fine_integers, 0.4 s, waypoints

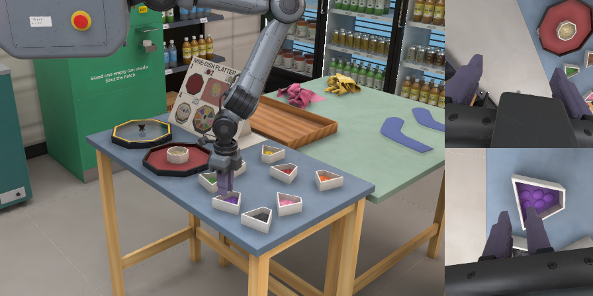R -55 -410 930, 0 0 -100, 81 -59 0, 22. L 314 -63 1288, 0 0 -100, 0 -100 0, 94. Base. Camera -1350 -278 1674, 90 -9 -42, -10 -100 0
-5498,-41031,93014,28000,14236,42,2223,31436,-6309,128797,31412,0,-2,9400,0,0,0

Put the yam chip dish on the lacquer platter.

-5522,-41012,88595,27940,14368,42,23,31437,-6303,128800,31411,0,-2,9400,4,13,-1
